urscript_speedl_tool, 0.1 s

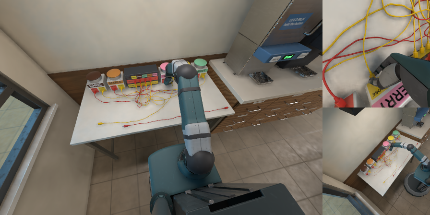R 95 700 784, 47 64 60, -70 69 -18, 2, tips 17 35 124, 16 59 126, 7 45 62. Base. Head -12 55. Camera 733, 0 82 57, 100 0 0

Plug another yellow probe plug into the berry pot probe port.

speedl(in_tool([0.000, 0.000, 0.000, 0.00, 0.00, 0.00]), a=5)
rq_move(255)
set_thumb([0.000, 0.000, 0.000])
set_index([0.000, 0.000, 0.000])
set_middle([0.000, 0.000, 0.000])
set_base([0.000, 0.000, 0.00])
set_head([0.00, 0.00])
